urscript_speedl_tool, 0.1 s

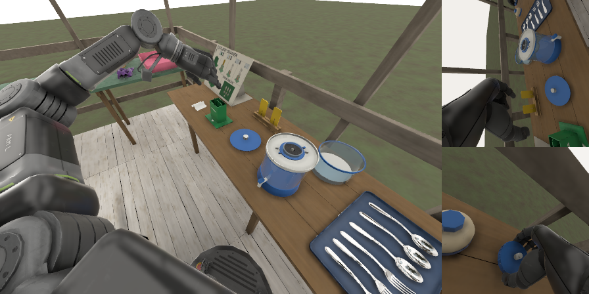R 850 524 -252, 0 100 1, 95 0 32, 67, tips 16 8 124, 21 89 126, 4 90 125, -12 85 122, -27 86 109. L -50 242 518, 27 80 54, -90 0 44, 45, tips 15 -6 125, 15 -87 126, 6 -44 74, -10 -41 65, -22 -39 60. Base. Head 24 45. Camera 575, -2 75 67, 100 3 0

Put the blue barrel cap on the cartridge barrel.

speedl(in_tool([0.122, -0.123, -0.105, 0.01, -0.03, -0.67]), a=5) # right
rq_move(116) # right
set_thumb([0.000, 0.000, 0.000]) # right
set_index([0.000, 0.000, 0.000]) # right
set_middle([0.000, 0.000, 0.000]) # right
set_ring([0.000, 0.000, 0.000]) # right
set_little([0.000, 0.000, 0.000]) # right
speedl(in_tool([0.003, 0.001, -0.005, 0.00, 0.00, 0.00]), a=5) # left
rq_move(137) # left
set_thumb([0.000, 0.000, 0.000]) # left
set_index([0.000, 0.000, 0.000]) # left
set_middle([0.000, 0.000, 0.000]) # left
set_ring([0.000, 0.000, 0.000]) # left
set_little([0.000, 0.000, 0.000]) # left
set_base([0.000, 0.000, 0.00])
set_head([0.00, 0.00])
